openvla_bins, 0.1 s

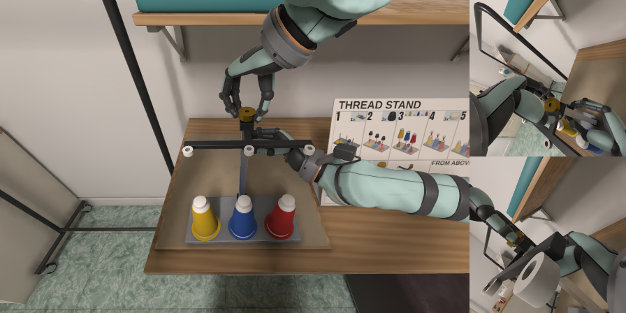R 25 -29 366, -100 1 -9, -7 -71 70, 11, tips 13 26 105, 18 49 105, 4 50 106. L 20 -74 315, 0 70 71, 86 37 -36, 25, tips 13 -19 104, 20 -57 106, 6 -57 105. Base. Head 0 31. Camera 1272, 0 -70 -71

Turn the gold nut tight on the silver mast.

128 128 128 128 128 128 0 128 128 128 128 128 128 128 128 128 128 128 128 128 154 155 25 128 124 127 128 130 127 128 130 127 128 128 128 128 128
